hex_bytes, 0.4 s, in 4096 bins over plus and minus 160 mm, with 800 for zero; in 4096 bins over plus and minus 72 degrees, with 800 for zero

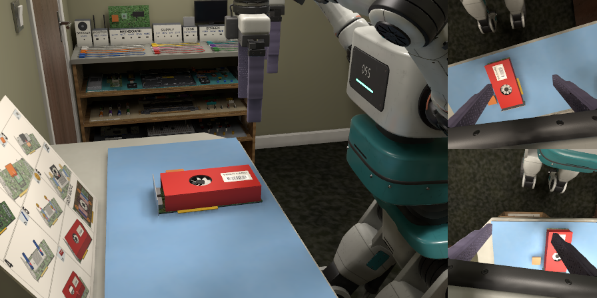R 107 267 1111, 0 100 0, 8 0 -100, 128. L 48 277 822, 0 100 0, 9 0 -100, 128. Base. Camera 1393, 0 41 91, 100 0 0

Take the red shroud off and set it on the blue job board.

8008008008008008000008008008008008008000009727D96A5
